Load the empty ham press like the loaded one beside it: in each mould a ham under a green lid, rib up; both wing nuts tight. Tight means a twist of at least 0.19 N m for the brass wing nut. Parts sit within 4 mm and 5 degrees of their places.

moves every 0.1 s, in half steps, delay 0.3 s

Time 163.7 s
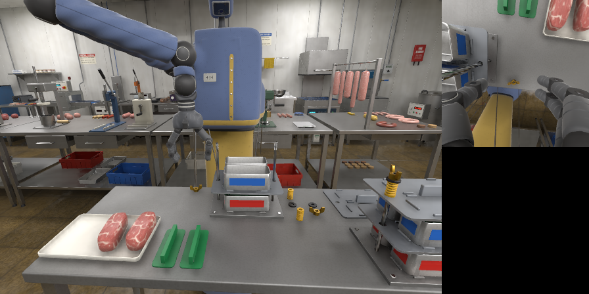C518 R468577444500600500400500501090t500436676i515549678m485549678e369448447

R432530430499496502500t500512500e457526528
R431528429499496502500t500502500e464524525
R431526429t500508499i500492499m500492499
R431524429499498502500t500501500i500499500m500499500
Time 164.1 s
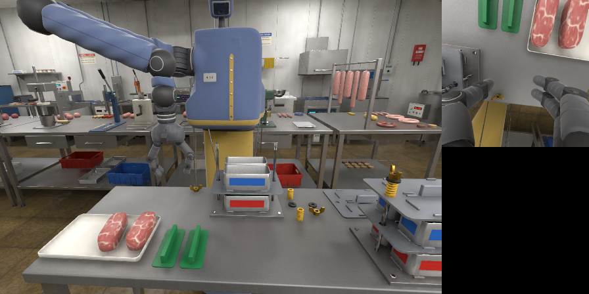C518 R455584430500600500400500498073t500448677i515544678m485543678e360452452

R432522427499496502500t500509499i500495499m500495499
R430522426t500502500i500503500m500504500
R431522429496498502500e484514511
R434524434e491512506
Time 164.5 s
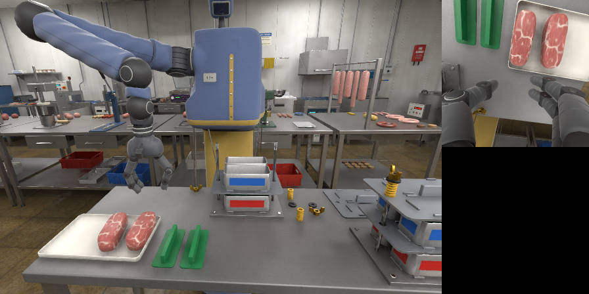C518 R440590415500600501400500496060t500455676i515538678m485538678e353457457

R441526439
R458530456
R476528475
R492516491499500502500
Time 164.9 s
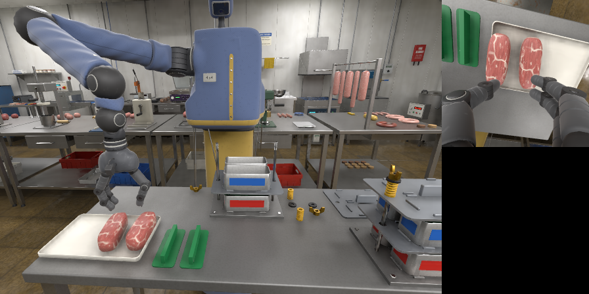C518 R423596397499600501400499494060t500458676i515541678m485541678e350461459

R500502497
hold
hold
hold
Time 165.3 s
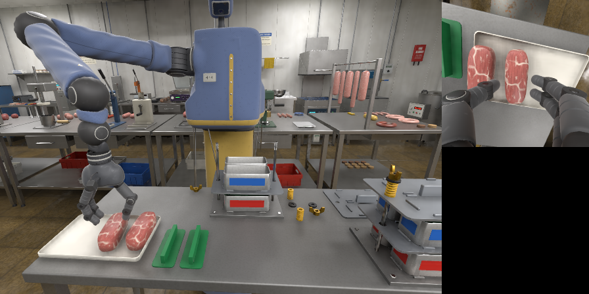C518 R417602392499600500400499494061t500458676i515541678m485542678e350463458

hold
R496510502500496500500
R492522501498494499500
R493530502
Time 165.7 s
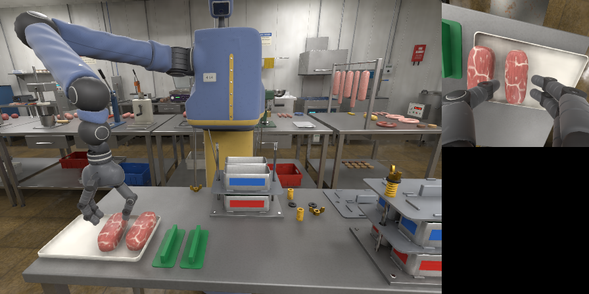C518 R417601392498600500400498494061t500458676i515541678m485542678e350463458

R499530502
R502528501500500500500
R502522501
R502512501
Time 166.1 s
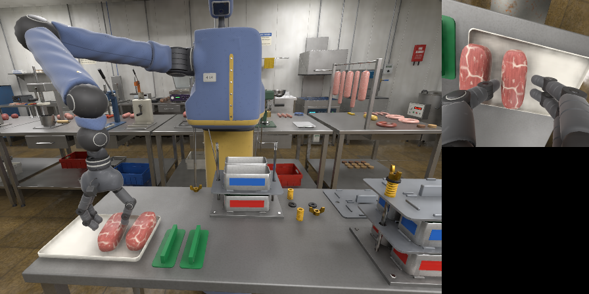C518 R416607392499600500400499491061t500458676i515541678m485542678e350466459

hold
hold
hold
Rt500508500i500492500m500492500
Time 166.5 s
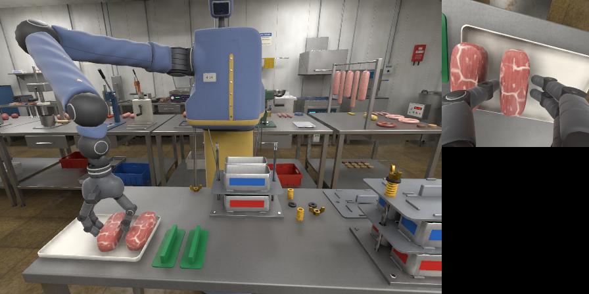C518 R416611392499600500400499491061t500458676i515541678m485542678e350469457

Rt500502500i500499500m500499500
Rt500508499i500494500m500494500
Rt500514497i500490498m500491498
Rt500520495i500485497m500486497
hold
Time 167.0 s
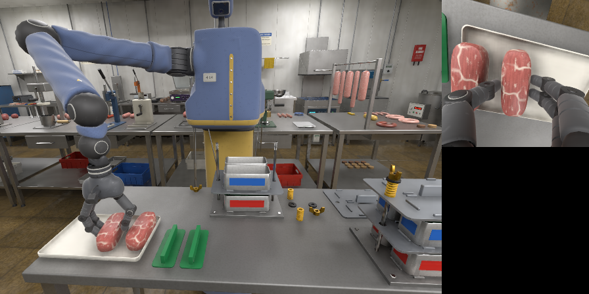C518 R416611392499600500400499491054t500461676i515538678m485538678e350469457

Rt500521494i500482496m500483496
hold
Rt500521494
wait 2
R506470502500504500500
R509440502500512500500e501470506
R522412501500520500500
R537396500500528500500
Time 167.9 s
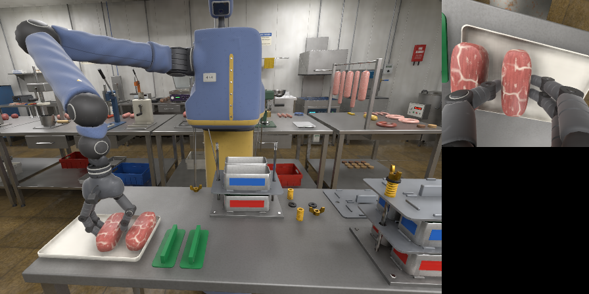C518 R416611392499600500400499492050t500464676i515536678m485536678e350469458

R557398500502534501500
R574410497502536501500
R587430497500538500500e544474468
R592446496500538500500e546480464
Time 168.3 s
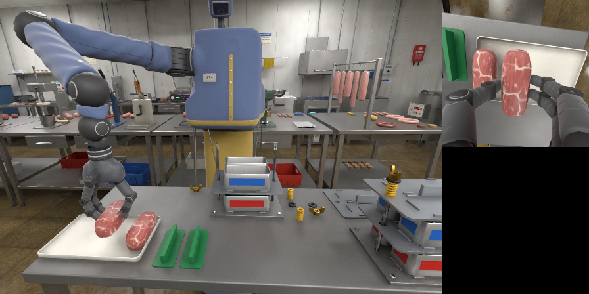C518 R420596392500600499400500505050t500464676i515536678m485536678e350461459

R594458497500538500500e549490461
R594466500500538500500e553496459
R592470503500538500500e551498461
R591472505500538500500e560480462
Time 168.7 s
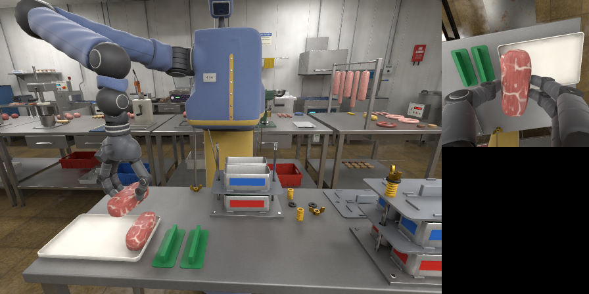C518 R439580391499600500406500535050t500463676i515536678m485536678e361454451

R591472508500540500500e564464468
R590470512500540500500e560472470
R589470518500538500500e550490472
R585472523498538499500e543500475
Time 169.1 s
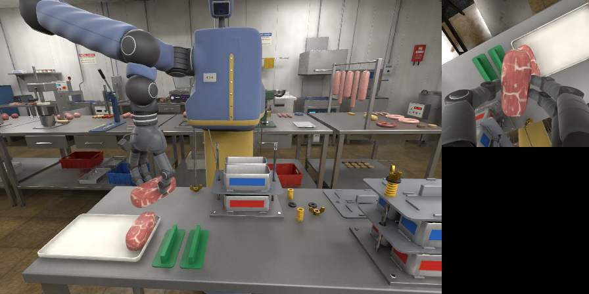C518 R456575391500600500418500557050t500463676i515536678m485536678e370452445

R581474532498538499500e543494479
R581472542500538500500e555464483
R580476549500538500500e556464484
R584478552500540500500e550482482
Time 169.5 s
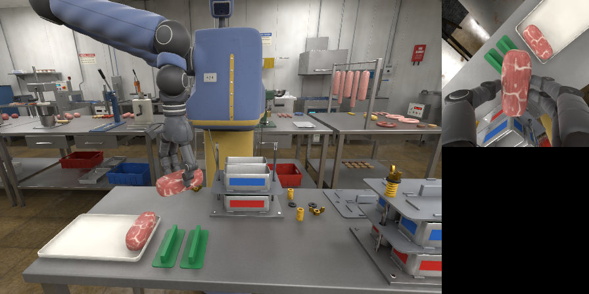C518 R474570395500600500438500578050t500463676i515536678m485536678e383447439

R584482557500540500500e548502478
R586484559500538500500e555506476
R590490564500538500500e559510474
R594492565501536498500e572502476
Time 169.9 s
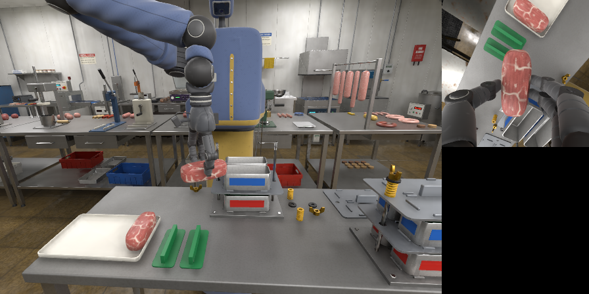C518 R491566404500600499463501593050t500463676i515536678m485536678e395441435

R591498565500532500500e583474485
R583502559500528500500e584474487
R563514546500520500500e560498487
R540520527501512498500
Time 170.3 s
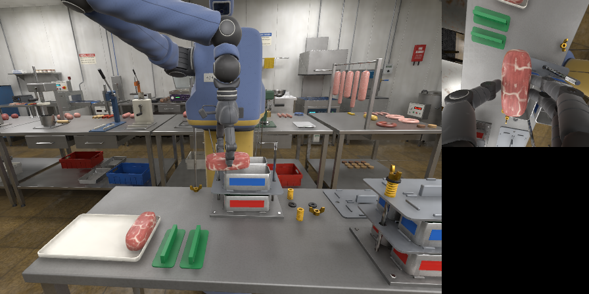C518 R509564417500600499490501599050t500463676i515536678m485536678e409441430

R518514513501506498500
R505502504
hold
hold
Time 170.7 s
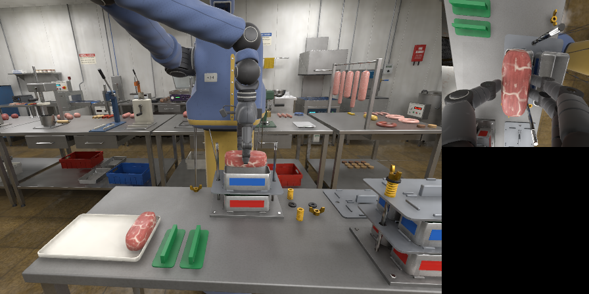C518 R523567427500600499505501600050t500464676i515536678m485536678e423439427

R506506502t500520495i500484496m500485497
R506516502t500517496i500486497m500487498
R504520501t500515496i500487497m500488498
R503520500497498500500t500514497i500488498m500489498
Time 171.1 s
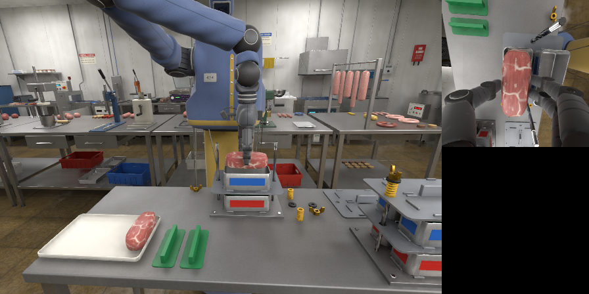C518 R523568427500600500506500600050t500463676i515536678m485536678e424441426

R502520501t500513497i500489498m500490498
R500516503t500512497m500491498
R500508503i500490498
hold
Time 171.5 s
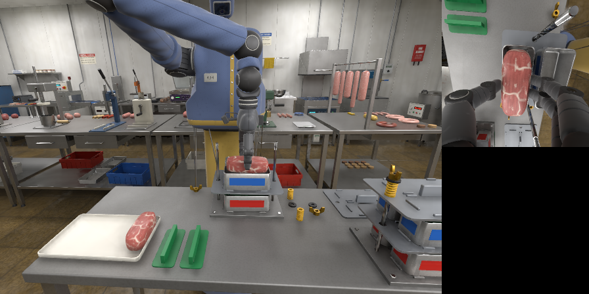C518 R524573427500600499505501600050t500463676i515536678m485536678e425444425

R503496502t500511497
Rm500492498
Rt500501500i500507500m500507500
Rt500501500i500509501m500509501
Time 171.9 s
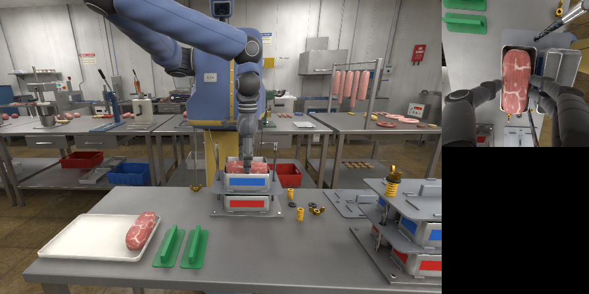C518 R524575427500600499505501600051t500463676i515536678m485536678e425445425

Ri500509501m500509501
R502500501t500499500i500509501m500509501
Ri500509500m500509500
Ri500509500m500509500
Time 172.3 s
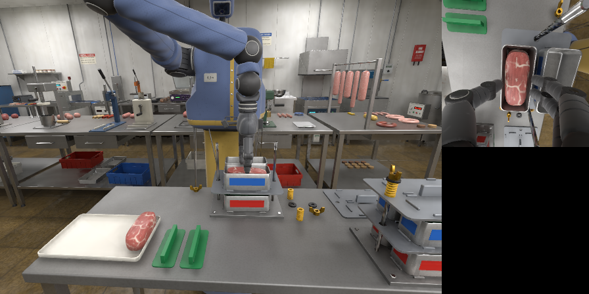C518 R524575427500600499505501600058t500464676i515544679m485544679e425445425

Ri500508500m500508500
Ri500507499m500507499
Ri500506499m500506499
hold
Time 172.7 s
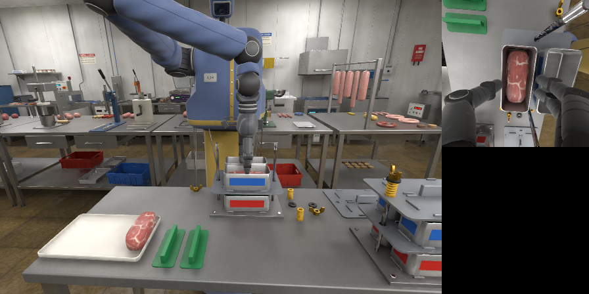C518 R524575427500600499505501600069t500463676i515554679m485554679e425445425

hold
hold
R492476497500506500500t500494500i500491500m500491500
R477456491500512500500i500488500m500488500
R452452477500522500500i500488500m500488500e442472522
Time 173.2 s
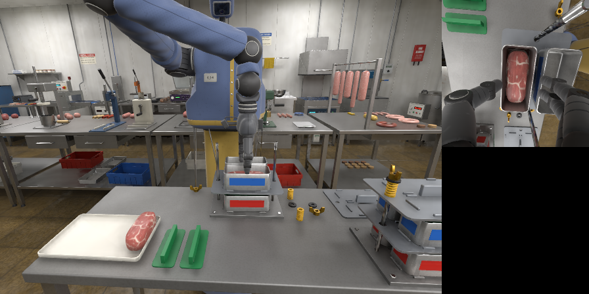C518 R524575427500600499505501600074t500463676i515559678m485560678e425445425

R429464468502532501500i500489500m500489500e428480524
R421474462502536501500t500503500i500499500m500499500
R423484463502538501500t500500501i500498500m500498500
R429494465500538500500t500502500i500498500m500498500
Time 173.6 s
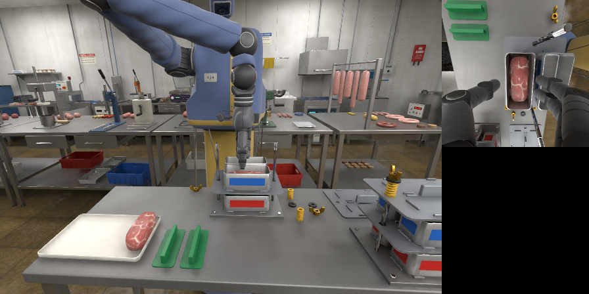C518 R516568423500600499517501598068t500457676i515548678m485548678e414440429

R434498468499538502500t500505499i500494499m500494499
R436506472500536503500t500499500i500499500m500499500e443514517
R437512474502536501500i500498500m500498500e444514518
R442524474500538500500
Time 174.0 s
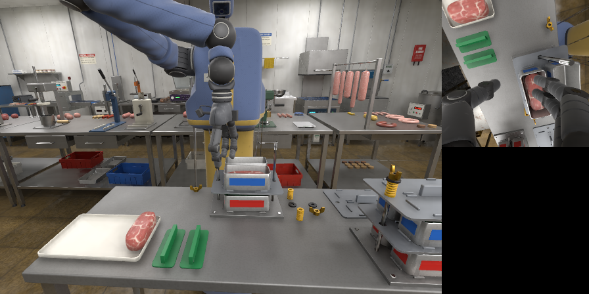C518 R501565416500600500541500591064t500458677i515545678m485545678e402441432

R447534478499538502500
R447538481499538502500t500499500
R449536482500536500500
R446536482500536500500
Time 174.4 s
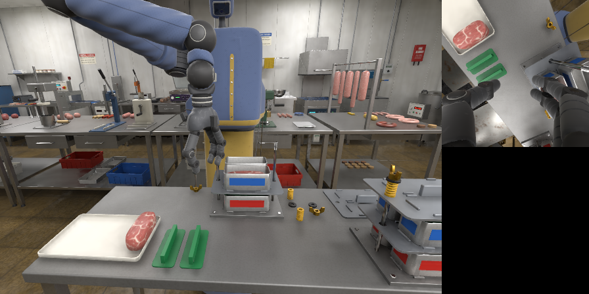C518 R488568410500600500564500577062t500458677i515542678m485542678e390444436

R443534483499536502500
R443534483499538502500e458530516
R441532482500538500500e459528519
R440532480500536500500
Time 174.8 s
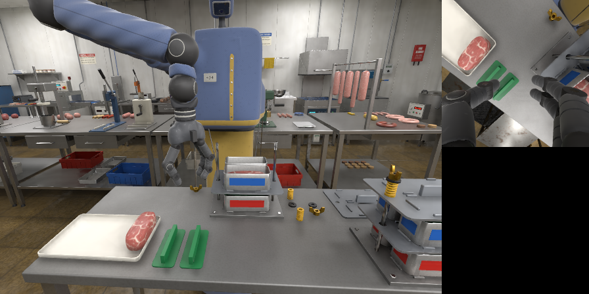C518 R476577405500600501582499557062t500457677i515542678m485542678e381452439

R435534480500536500500
R431536479497538500500
R429538478497538500500
R428544479500534500500e457538525
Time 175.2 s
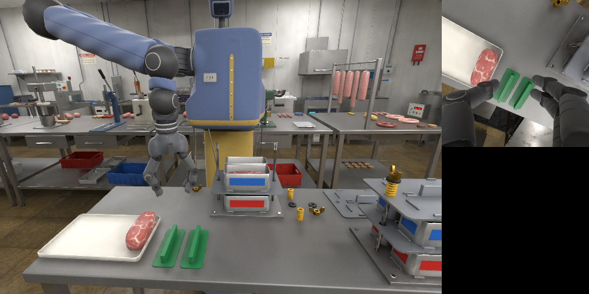C518 R463584401501600501595499532062t500457677i515542678m485542678e372458442

R433548480500532500500e463532523
R450546483499524502500e475534514
R472538491499514502500e485534507
R490520497e493518502
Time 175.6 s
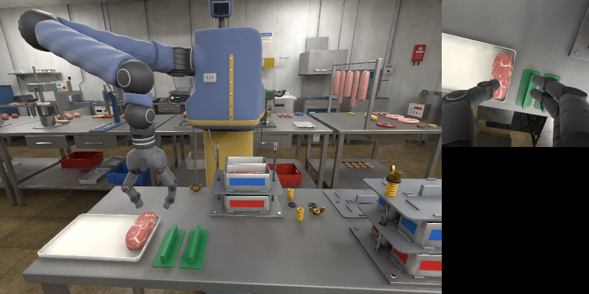C518 R447593396501600501600498505062t500457677i515542678m485542678e362466448

hold
hold
hold
R499516502500502500500
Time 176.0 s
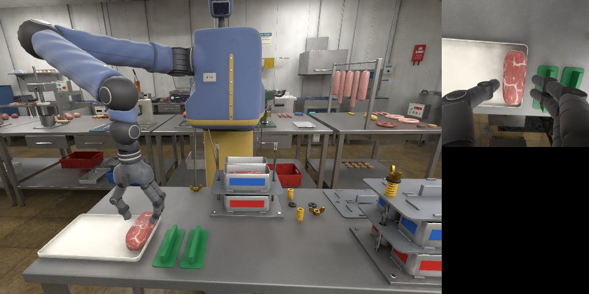C518 R439602393501600501600499493062t500457677i515542678m485542678e358471450

R497534500
R499542502
R502534501
R502520504
